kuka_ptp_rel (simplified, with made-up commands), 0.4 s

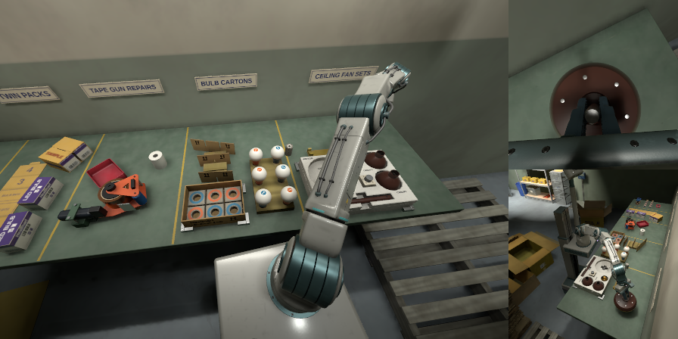R joints 35 60 -28 45 38 58 -32, 630 -533 133, 36 -18 -91, -46 -89 -1, 17. Torso joints 513. Base. Camera -1 132 668, 60 -13 -79, -22 -98 0

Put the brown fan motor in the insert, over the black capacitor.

PTP_REL {A1 -4.78, A2 -16.05, A3 0.05, A4 24.55, A5 0.92, A6 -4.90, A7 -15.05}
GRIP(1.1)
